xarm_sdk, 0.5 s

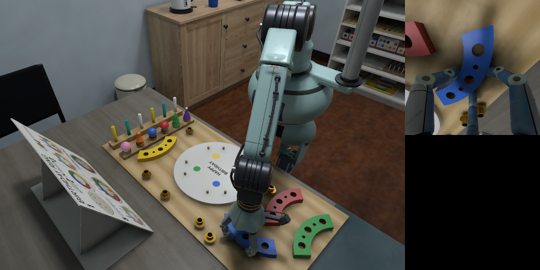R 549 277 27, 0 0 -100, 100 2 0, 54, tips 0 -36 147, 30 18 147, -30 18 146. Base. Camera 934 518 744, -54 -56 -63, -72 69 0
arm.set_servo_cartesian([548.9, 277.2, 26.5, -179.9, -0.2, 91.4])
arm.set_gripper_position(323)
arm.move_thumb(0.0, -35.6, 146.7)
arm.move_index(29.7, 18.1, 146.5)
arm.move_middle(-29.5, 17.9, 146.5)
base.move(0.0, 0.0, 0.0)

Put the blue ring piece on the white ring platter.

arm.set_servo_cartesian([541.8, 256.4, 55.9, -179.9, -0.2, 97.3])
arm.set_gripper_position(200)
arm.move_thumb(0.0, -24.4, 144.1)
arm.move_index(21.5, 10.1, 144.2)
arm.move_middle(-20.6, 10.2, 143.9)
